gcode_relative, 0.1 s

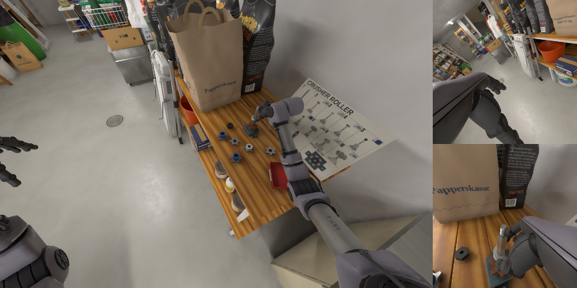R 661 -421 117, 21 42 -88, 82 -57 -8, 14, tips 14 27 124, 22 67 125, 5 44 64, -12 42 57, -27 39 52. L 592 425 310, 0 0 -100, -100 0 0, 96, tips 15 12 123, 26 -105 124, 5 -106 125, -16 -106 122, -40 -102 103. Base. Camera 226 -25 682, 52 -20 -83, -36 -93 0

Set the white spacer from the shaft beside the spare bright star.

T1 G91 G1 X0.0 Y0.0 Z22.1 A0.0 B0.0 C0.0 S0.0
T1 M100 (middle) 0.0 1.0 -0.6
T1 M100 (ring) -0.2 1.2 -1.5
T1 M100 (little) -0.2 0.9 -0.7
